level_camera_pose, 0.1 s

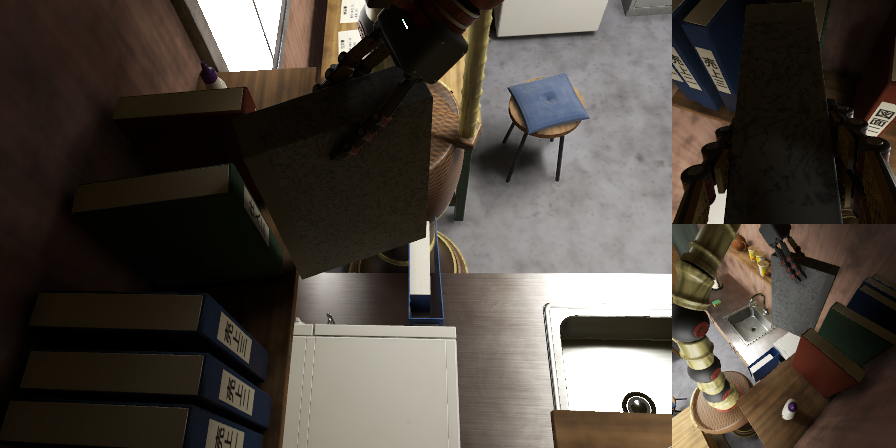R -79 539 412, -71 66 -24, -31 0 95, 62. Camera 1586, -13 88 45, 99 14 0
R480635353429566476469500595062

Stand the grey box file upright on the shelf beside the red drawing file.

R477635362427566483477500597053
